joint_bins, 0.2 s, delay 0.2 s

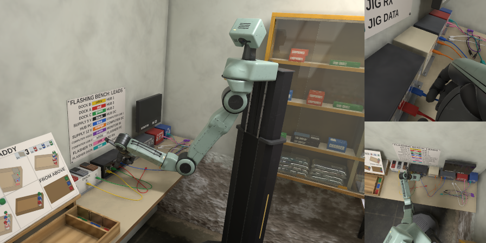R joints 34 24 87 -40 -102 105, 486 -442 53, 24 -25 -94, -80 -60 -4, 18, tips 22 30 128, 23 82 130, 8 53 89, -13 49 80. Torso joints 604. Base. Camera 895 952 817, -47 -82 -31, -88 47 7

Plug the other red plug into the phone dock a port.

126 111 145 118 116 148 39 128 128 128 128 128 128 128 128 128 128 128 128 128 128 128 128
